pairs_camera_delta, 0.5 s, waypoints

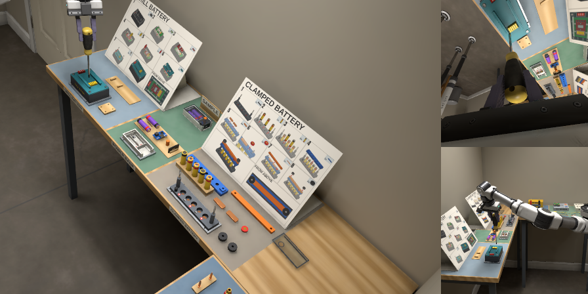R -455 -375 1519, -1 93 36, 92 -14 38, 32. Base. Camera 1111, 17 -70 -69

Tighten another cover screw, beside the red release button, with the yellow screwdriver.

position x=-14 y=-47 z=+44 rotation rx=+3.7 ry=-13.9 rz=-13.7 grip=-32 | base forward=+0 left=+0 turn_left=+0.0
